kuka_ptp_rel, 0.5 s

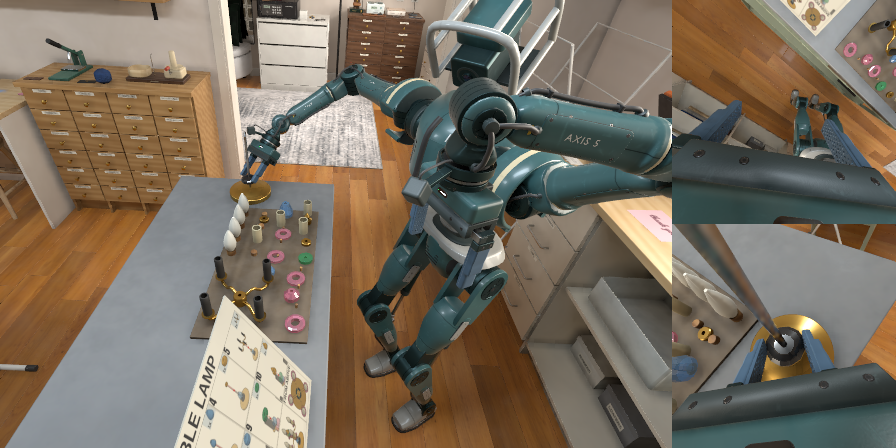R joints 74 89 -100 92 -55 25 -47, 479 -482 72, 65 29 -70, 40 -92 -1, 49. L joints -8 129 29 100 131 -97 26, 370 348 402, 0 0 -100, 0 -100 0, 110. Torso joints 444. Base. Camera 688 653 763, -34 -71 -62, -92 40 5

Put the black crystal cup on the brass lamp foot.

R: PTP_REL {A1 -2.97, A2 -2.07, A3 -0.91, A4 -2.36, A5 6.50, A6 -2.84, A7 -6.82}
R: GRIP(38.8)
L: PTP_REL {A1 -0.05, A2 0.08, A3 0.04, A4 -0.01, A5 0.04, A6 0.02, A7 0.03}
